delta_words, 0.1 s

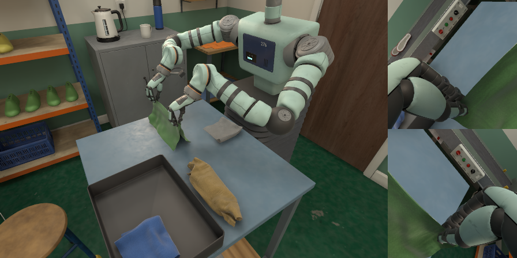R -174 471 837, -6 100 -3, -81 -6 -58, 0, tips 12 32 106, 15 44 106, 5 44 106. L -68 471 663, -6 100 -3, 89 7 46, 0, tips 12 -30 105, 18 -40 105, 4 -43 106. Base. Camera 576, -1 60 80, 100 1 0

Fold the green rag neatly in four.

R left 14 up 19 near 8 tipnear 1 tipleft 1t504525489i501485493m499490495 L left 13 up 19 near 7 tipnear 1 tipleft 1t504474489i498515493m500507496 B500500500
